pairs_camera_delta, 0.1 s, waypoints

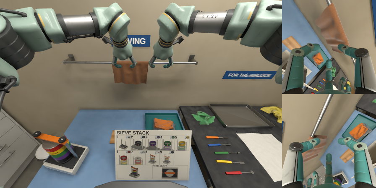R 99 -170 558, 0 26 97, 0 97 -26, 55, tips 0 -36 147, 31 18 147, -31 17 147. L -83 -170 557, 0 26 97, -1 -97 26, 55, tips 0 36 147, 31 -18 147, -31 -18 147. Base. Head 0 36. Camera 1552, 0 -81 -59

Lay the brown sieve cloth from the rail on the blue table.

R: position x=+4 y=+0 z=-1 rotation rx=+0.0 ry=-0.1 rz=+0.2 grip=-1 thumb thumb_x=+0 thumb_y=+1 thumb_z=+0 index index_x=+1 index_y=+0 index_z=+0 middle middle_x=+0 middle_y=+0 middle_z=+0 | L: position x=+4 y=+0 z=-1 rotation rx=+0.0 ry=-0.1 rz=+0.3 grip=+1 thumb thumb_x=+0 thumb_y=+0 thumb_z=+0 index index_x=+1 index_y=-1 index_z=+0 middle middle_x=-1 middle_y=+0 middle_z=+0 | base forward=+1 left=+88 turn_left=+0.1 | head pan=+0.0 tilt=-0.1
